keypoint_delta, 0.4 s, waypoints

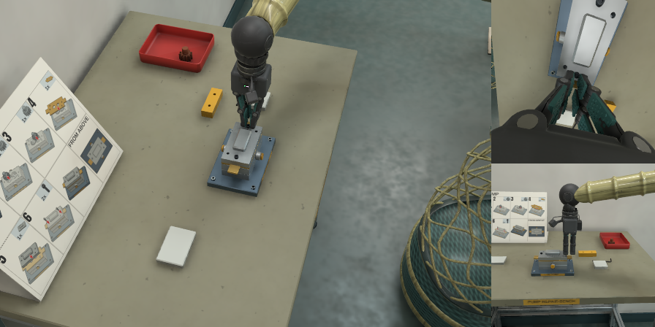R 13 1036 1033, -1 100 0, -96 -1 28, 9. Camera 1132, 0 76 65, 100 0 0

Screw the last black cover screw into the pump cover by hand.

R513499489481501491518501510
